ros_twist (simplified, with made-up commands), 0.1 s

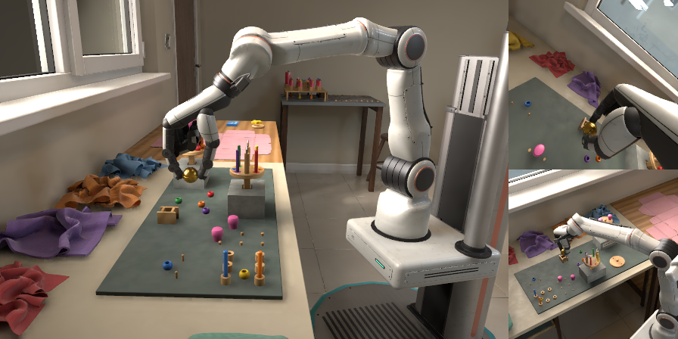R 688 93 143, 1 0 -100, 97 -22 1, 16, tips 22 40 177, 22 91 178, 9 64 89, -14 61 79, -31 59 72. Base. Camera 745 937 410, -23 -93 -30, -97 23 1

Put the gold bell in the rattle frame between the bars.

twist: {linear: {x: -0.170, y: -0.082, z: 0.133}, angular: {x: 0.00, y: 0.00, z: 0.08}}
gripper: {position: 0.001}
thumb: {thumb_x: 0.000, thumb_y: 0.000, thumb_z: 0.000}
index: {index_x: 0.000, index_y: 0.000, index_z: 0.000}
middle: {middle_x: 0.000, middle_y: 0.000, middle_z: 0.000}
ring: {ring_x: 0.000, ring_y: 0.000, ring_z: 0.000}
little: {little_x: 0.000, little_y: 0.000, little_z: 0.000}
cmd_vel: {linear: {x: 0.000, y: 0.000}, angular: {z: 0.00}}
